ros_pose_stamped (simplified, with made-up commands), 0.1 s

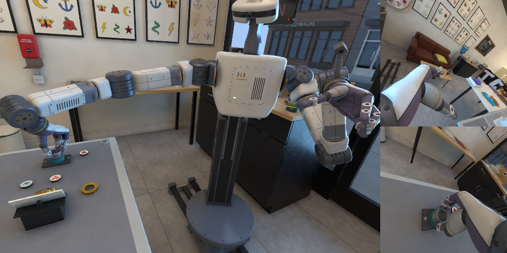R 386 -723 44, 0 0 -100, -100 2 0, 32, tips 15 22 124, 24 69 125, 6 69 125, -10 43 55, -22 42 51. L 560 68 328, 52 -80 -28, -84 -53 -4, 96, tips 15 12 123, 21 -106 124, 4 -106 125, -13 -107 122, -28 -104 102. Base. Camera 969 -234 449, -91 -1 -41, -4 100 7
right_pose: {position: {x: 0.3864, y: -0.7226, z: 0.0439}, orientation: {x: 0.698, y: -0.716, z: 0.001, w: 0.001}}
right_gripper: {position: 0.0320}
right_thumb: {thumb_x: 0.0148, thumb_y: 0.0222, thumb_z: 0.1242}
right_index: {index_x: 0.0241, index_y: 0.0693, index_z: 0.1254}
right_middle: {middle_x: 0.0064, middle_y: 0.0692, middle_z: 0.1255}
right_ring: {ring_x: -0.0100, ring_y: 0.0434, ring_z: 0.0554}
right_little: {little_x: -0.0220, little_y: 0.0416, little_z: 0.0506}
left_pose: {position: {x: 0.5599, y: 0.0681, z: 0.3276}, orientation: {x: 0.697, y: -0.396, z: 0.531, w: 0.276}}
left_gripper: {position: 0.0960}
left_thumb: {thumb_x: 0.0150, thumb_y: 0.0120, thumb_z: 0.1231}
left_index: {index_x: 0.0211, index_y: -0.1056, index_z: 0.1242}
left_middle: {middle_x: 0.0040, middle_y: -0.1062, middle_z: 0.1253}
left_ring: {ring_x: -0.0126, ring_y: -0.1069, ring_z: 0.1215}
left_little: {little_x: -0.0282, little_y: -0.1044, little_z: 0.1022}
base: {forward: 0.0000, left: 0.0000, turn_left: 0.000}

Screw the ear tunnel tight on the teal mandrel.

right_pose: {position: {x: 0.3864, y: -0.7224, z: 0.0447}, orientation: {x: 0.711, y: -0.703, z: 0.001, w: 0.001}}
right_gripper: {position: 0.0366}
right_thumb: {thumb_x: 0.0148, thumb_y: 0.0192, thumb_z: 0.1242}
right_index: {index_x: 0.0241, index_y: 0.0723, index_z: 0.1254}
right_middle: {middle_x: 0.0064, middle_y: 0.0722, middle_z: 0.1255}
right_ring: {ring_x: -0.0104, ring_y: 0.0428, ring_z: 0.0556}
right_little: {little_x: -0.0215, little_y: 0.0416, little_z: 0.0510}
left_pose: {position: {x: 0.5598, y: 0.0680, z: 0.3276}, orientation: {x: 0.697, y: -0.396, z: 0.531, w: 0.276}}
base: {forward: 0.0001, left: 0.0001, turn_left: 0.000}
